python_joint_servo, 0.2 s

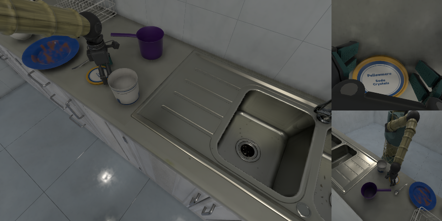R joints 129 -9 -32 84 -144 56 54, 843 -396 3, 1 -1 -100, -100 0 -1, 112. Torso joints 478. Camera 224 -501 557, 53 -15 -84, -27 -96 0
arm.servo_j([2.243, -0.155, -0.553, 1.467, -2.520, 0.978, 0.937])
arm.gripper.move(0.112)
torso.move(0.478)

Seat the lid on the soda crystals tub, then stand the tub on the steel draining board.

arm.servo_j([2.240, -0.156, -0.555, 1.460, -2.523, 0.989, 0.942])
arm.gripper.move(0.104)
